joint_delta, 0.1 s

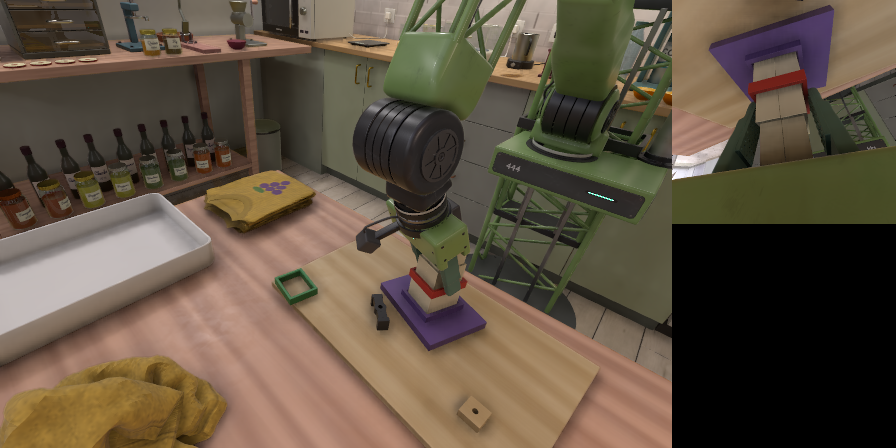R joints 0 43 109 11 52 12, 727 31 82, -39 15 -91, -35 -94 0, 56. Torso joints 572. Base. Camera 1131 190 437, -61 -57 -56, -71 71 5

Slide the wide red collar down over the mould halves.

R499502503499490502490 T499 B500500500
